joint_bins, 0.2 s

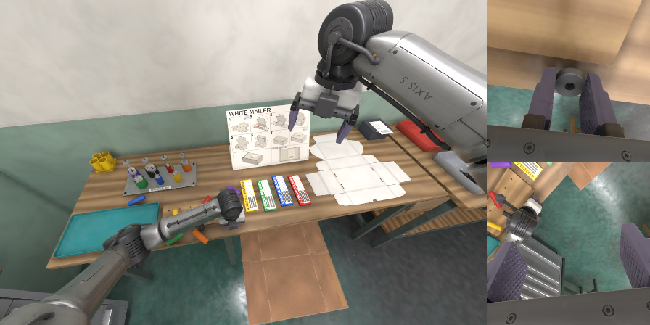R joints 110 5 -87 61 -75 103 -121, 582 19 491, 0 0 -100, 0 -100 0, 94. L joints 29 31 -45 102 42 -100 -100, 462 191 31, 0 0 -100, 57 -82 0, 27. Torso joints 395. Camera 230 32 740, 59 27 -76, 42 -91 0

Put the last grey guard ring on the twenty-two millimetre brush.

128 128 128 129 128 128 128 255 130 137 137 135 137 120 123 44 128
